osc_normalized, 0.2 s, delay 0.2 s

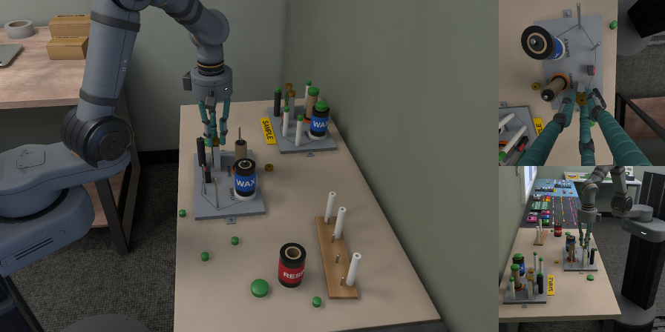R 520 -13 120, 0 0 -100, -100 -6 0, 24. Base. Camera 11 -723 718, 52 58 -62, 75 -66 0

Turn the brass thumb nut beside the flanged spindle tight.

[0.000, 0.000, 0.006, 0.000, 0.000, -0.649, 0.79, 0.000, 0.000, 0.000]
